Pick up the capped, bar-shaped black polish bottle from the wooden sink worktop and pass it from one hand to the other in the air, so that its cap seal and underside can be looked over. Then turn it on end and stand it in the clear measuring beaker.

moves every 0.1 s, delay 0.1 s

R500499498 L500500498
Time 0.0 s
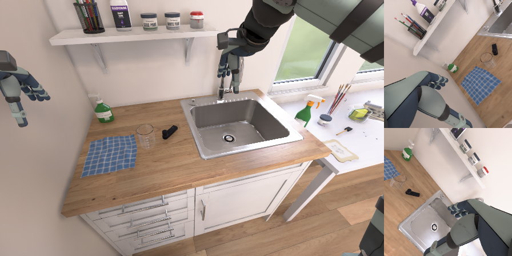C540 R524549356500600501475500597081t513490603i518589604m503590605r489590602e571516281 L417550324500600500524500403081t513510603i518411604m503411605r489410602e461511248

R500502499 L500502498
R500508499e499509501 L500508499e499509501
R500516499e498518501 L500516499e498518501
R500522499e499523501 L500522499e499523502
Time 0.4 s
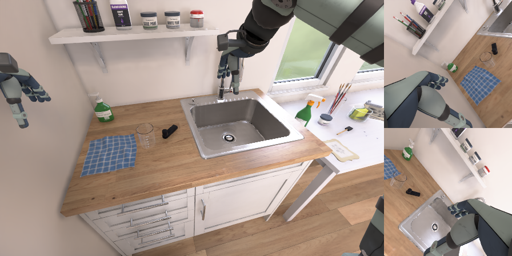C540 R524550356500600501475500597081t513490603i518589604m503590605r489590602e571515282 L417551324500600500524500403081t513510603i518411604m503411605r489410602e461510248

R499526499e502523502 L499526499e501523503
R499523498e501522502 L500523499e500521502
R500521498e500521502 L500521498e500521501
R500519498e499520501 L500519498e499520501
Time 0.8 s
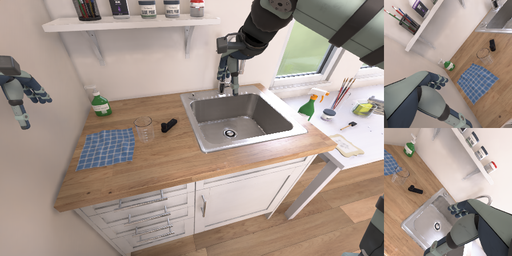C540 R524551356500600501475500597081t513490603i518589604m503590605r489590602e572516282 L417552324500600500524500403081t513510603i518411604m503411605r489410602e462510248

R500518498e498520501 L500518498e498520501
R500516498e497520500 L499516498e497520501
R499510499e495516500 L499511499e496517500
R499503499
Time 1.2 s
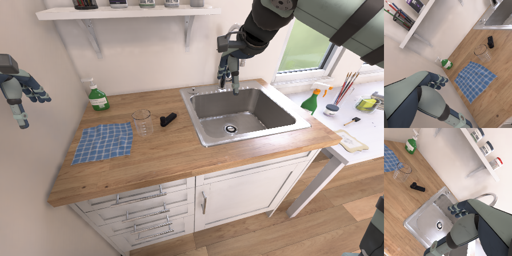C540 R524550356500600500475500597081t513490603i518589604m503590605r489590602e571516282 L416551324500600500524500403081t513510603i518411604m503411605r489410602e461510248

hold
hold
hold
hold
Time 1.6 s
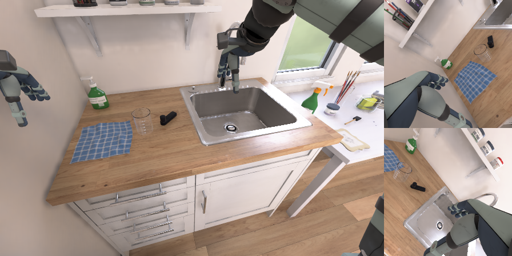C540 R524549356500600501475500597081t513490603i518589604m503590605r489590602e571516281 L416550324500600500524500403081t513510603i518411604m503411605r489410602e461511248

hold
Rr500496501
Ri501500500m501500500r500476499
Ri502500500r501449481
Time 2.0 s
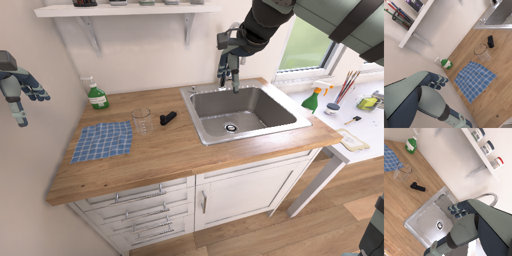C540 R524549356500600500475500597081t513490603i518589604m503590605r489584603e571516281 L416550324500600500524500403081t513510603i518411604m503411605r489410602e461511248

Rm502500500r502449459
Rr503469458
Rr502491470
hold
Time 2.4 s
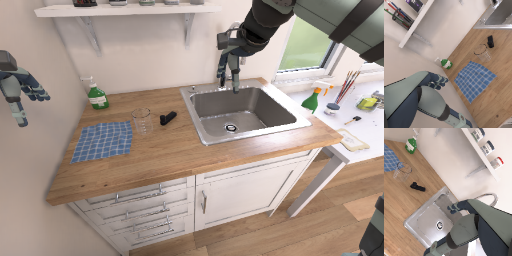C540 R524549356500600500475500597081t513490603i520589604m505590605r492534564e571516281 L416550324500600500524500403081t513510603i518411604m503411605r489410602e461511248

Rr500500495
R498501501501499499500t500503501i500495501m500497500 L502501499501500499500
R493506506502497497500t500506501i500491501m500494500 L508503502502499496500
R486511513504495495500t500509501i500493501m500491500 L514504506503498493500e499498495
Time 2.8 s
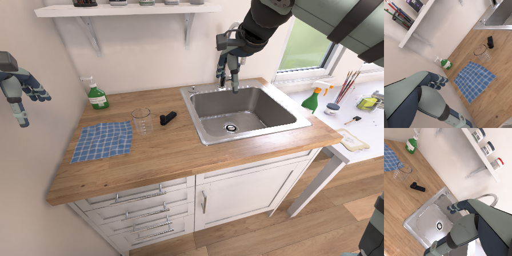C540 R522551357503600502473499596081t513492604i520584605m505587605r492534556e569517283 L418551325503600501525500403081t513510603i518411604m503411605r489410602e461511248

R480515519505492493500i500495500m500489500 L519507509504497491500e499498493
R476519524506490491500t500505500i500496500m500495500 L522509510505496488500e502499496
R473522527508489490500t500505500i500496500m500495500 L524510510506496486500
R471524529508489490500t500506501r500500499 L525510511507496486500
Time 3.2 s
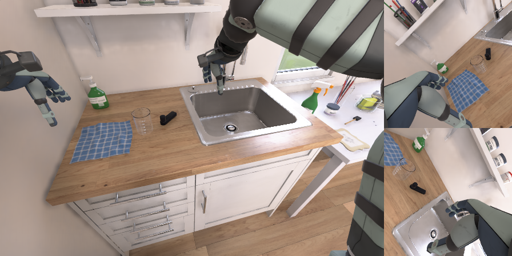C540 R514558366513599510461495592067t513499604i520578605m505578605r492534556e563518287 L427554329517598508529502404081t513510603i518411604m503411605r489410602e461510246

R470524530508488489500t500501500i501500500m500499500 L524510510507495485500
R471524530509488489500t500503500i500499500m500499500 L522510509507495485500
R470525529509488490500t500509500i500495500m500495500r500500499 L521510508507495485500
R471525529508488489500t500500499i500499500m500499500r500500501 L520510508507495485500
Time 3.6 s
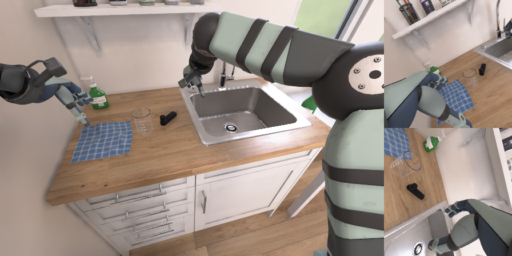C540 R502569380526593526444493583061t513503605i520577605m505576605r492534555e550523295 L438559334538591519537504407081t513510603i518411604m503411605r489410602e463510245

R472524529508488489500t500498500r500500501 L519510508507496485500e495499500
R471524530509487489500m500502500 L518511507507496485500e490498497
R471525530509487489500 L517510506507495485500e488497497
R471525530508488490500m500501500 L517510506506495485500e488498500
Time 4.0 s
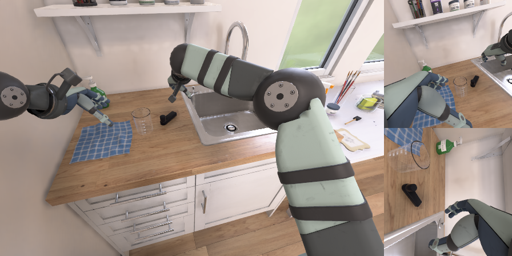C540 R489579395535584542428494570060t513503605i520576605m505575605r492534556e535532302 L447563339555577531545504411081t513510603i518411604m503411605r489410602e462509243

R473526530508489490500 L516510506506496486500
R476528526508489491500 L515511506506496486500
R482531518506492493500 L514509505506496487500e489500506
R490531510504495496500 L512507504505496489500e486499504
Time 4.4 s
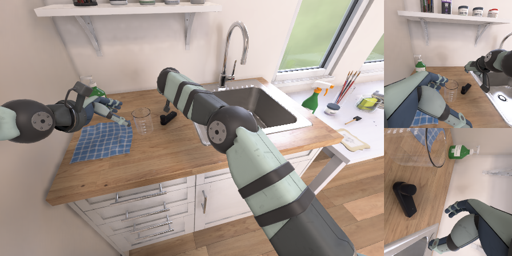C540 R477591408538573557417499556061t513503605i520576605m505576605r492534556e519551307 L454567342568560542551501414081t513510603i518411604m503411605r489410602e459509244

R496527503 L509505502504497492500e490501506
R501521499 L507504501503498494500
R503516498 L506503501502499496500
R502510498 L504502500502499497500
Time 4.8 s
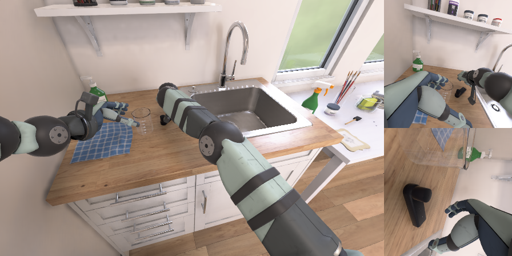C540 R475603410538571560416500554061t513503605i520576605m505576605r492534556e515562309 L458569344573549548555500416081t513510603i518411604m503411605r489410602e455509245

R501505498500500500500
L501499499
hold
hold
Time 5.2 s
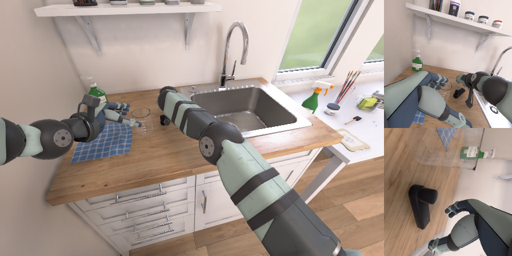C540 R475605410538571560416500554061t513503605i520576605m505576605r492534556e516563309 L459570344573547549556500417081t513510603i518411604m503411605r489410602e455509246

hold
hold
hold
L501499498
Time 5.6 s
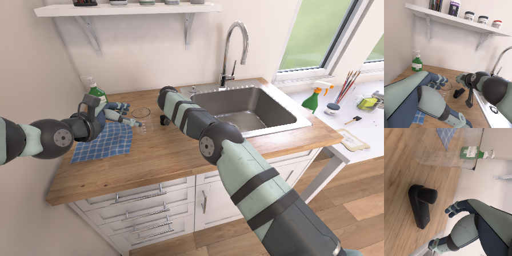C540 R475605410538571560416500554061t513503605i520576605m505576605r492534556e516563309 L459570344573547549555500417081t513510603i518411604m503411605r489410602e455509246

hold
hold
hold
R501504497t500502500i500498500m500497500
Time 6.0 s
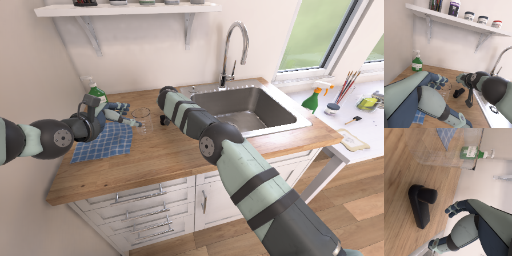C540 R475605410538571560416500554061t513503605i520576605m505576605r492534556e516563309 L459570344573547549555500417081t513510603i518411604m503411605r489410602e455509246

R500509495500499500500t500504500i500496500m500495500
R499517494i500496500
R499522495500499499500t500504500i500496500m500495500
R500519496t500504500i500495500m500495500
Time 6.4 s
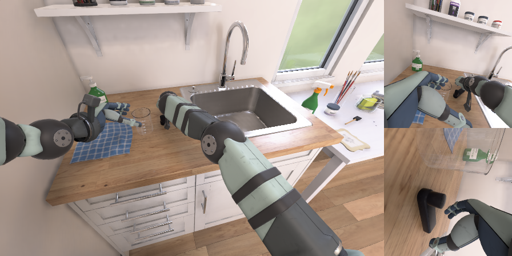C540 R474612409537571560415500553053t513506605i520572605m505571605r492534556e516564310 L459570344573547549555500417081t513510603i518411604m503411605r489410602e455509246

R500511497m500495500
R501506498t500504500i500495500m500495500
R501503498t500504500i500495500m500495500
R501501498t500504500i500495500m500495500
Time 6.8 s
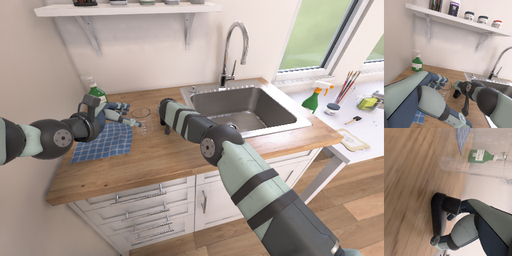C540 R474616408538571560415501553044t513510605i520567605m505566605r492534556e516565310 L459570344573547549555500417081t513510603i518411604m503411605r489410602e455509246

R501501498t500504500i500495500m500495500
Rt500504500i500495500m500495500
Rt500504500i500494500m500495500
Rt500505500i500494500m500495500
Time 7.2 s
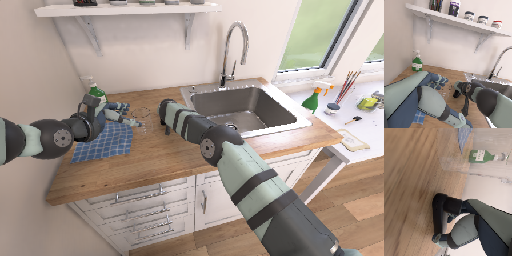C540 R474616408538571560415501552034t513514605i520561606m505560605r492534556e516565310 L459570344573547549555500417081t513510603i518411604m503411605r489410602e455509246

Rt500505500i500494500m500495500
Rt500505500i500494500m500495500
Rt500501500i500498500m500499500
R503499497t500509498i500496498m500497498r500500499
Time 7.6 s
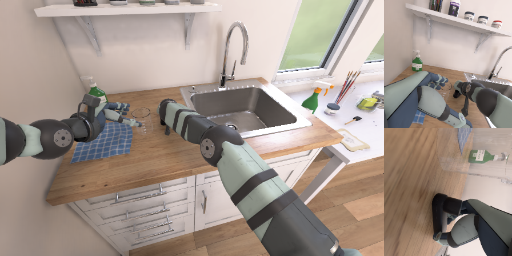C540 R474616408538571560415501552027t513517605i520556606m505556606r492534556e516565310 L459570344573547549555500417081t513510603i518411604m503411605r489410602e455509246

R503499496t501516496i499494498m500494497r500500497
Rt501521494i499491497m500491496
Rt501515496i499493498m500493497
Rt501512497m500494498r500500498
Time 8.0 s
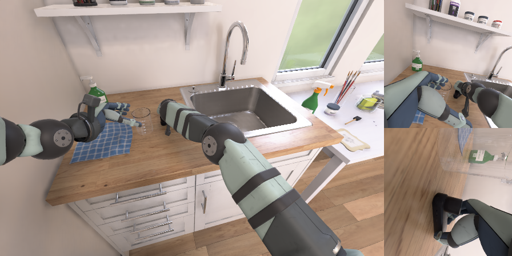C540 R475616408538571560415501552024t513519604i520556605m505556605r492534553e517564310 L459570344573547549555500417081t513510603i518411604m503411605r489410602e455509246

Rr500500498
Rr500500498
Li499500500m500511500r500504501
Rt501513497r500500498 Li497500500m500533492r500524499
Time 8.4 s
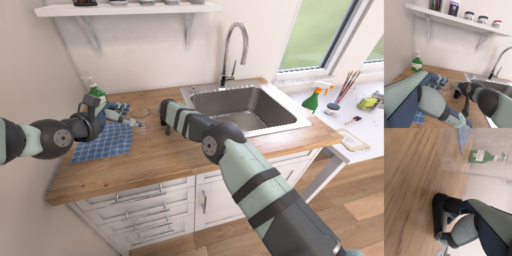C540 R475616408538571560415501552025t513518604i520556605m506556605r492534551e517564310 L459570344573547549555500417081t513510603i518411604m503411605r489410602e455509246

Li496500500m501548473r501551481
Li496500500m502541461r502551460
Rr500501498 Lm502522465r503532456
Lr502509470
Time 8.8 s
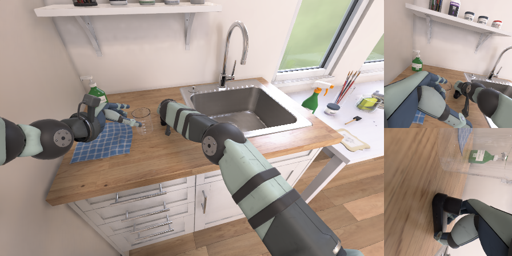C540 R475616408538571560415501552025t513518604i520556605m506556605r492534549e517564310 L459570344573547549555500417062t513510603i514411604m505461575r491463577e455509246

hold
Lr500500496
R502496498t502513497r500501499 L501500499500500499500t500498501i500503501r500500498
R502490498 L503502500501499496500t500494501i500506501
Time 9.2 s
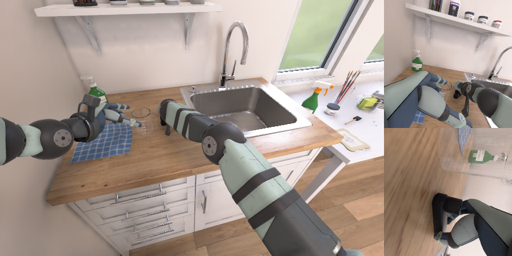C540 R475616408538571560415501552025t513518604i520556605m506556605r492535548e517564310 L459570344573547549555500417060t513511603i513412604m505464563r492466556e455509246

R502481497 L506504501503498493500t500491501i500509501
R504471495499501501500 L508506502505497491500t500489501i500510500
R509464490496504501500 L510508503506496488500t500490501i500507499
R518463481491507501500 L512510504506496486500
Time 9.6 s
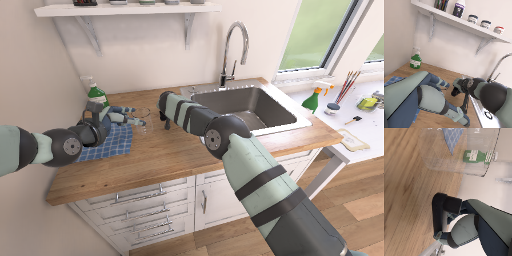C540 R476607407538572559416501554025t513518604i520556605m506556605r492536547e518559309 L461571345576535554558498419044t513500606i513425607m505464563r492466555e453510248

R524466474487509502500t501515497m499493498 L512511504506495486500t500495499i500498499e487509519
R527471471485510502500t501517496i499492498m499492497 L512510504507495485500t500500499i500501500e484510520
R528475470484511502500t501519495i499491497 L512510504507495485500t500499499e490513523
R529477471484511502500 L512511504507495485500t500498500
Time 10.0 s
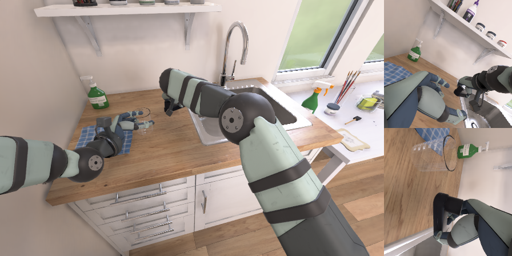C540 R486593396543582538423510563024t513519604i520556605m505555605r492536547e523544305 L466575348578512562563491423038t513495605i513426606m505464563r492466555e449513256

R528478472485510502500i498490497 L514511504507495485500t500495500i500505500m500500499
R525480474486509502500 L514510505507495485500t499500500i500499500
R521483477488508502500 L513510505507496485500t500498500i500502500
R517487482491507501500 L512511504506496485500t500501500i500499500
